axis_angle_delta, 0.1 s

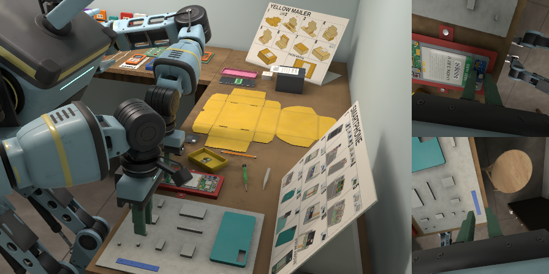R 481 -342 139, 0 0 -100, 0 -100 0, 22. L 399 3 27, 0 -1 -100, -100 0 0, 16. Base. Camera 728 -940 676, -19 86 -48, 97 24 4

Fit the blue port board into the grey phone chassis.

right position: 0.0 0.0 0.0
left position: 0.2 0.3 1.7; rotation: 0.00 0.00 -1.00 1.0; gripper: 2.2
base: 0.0 0.0 0.0
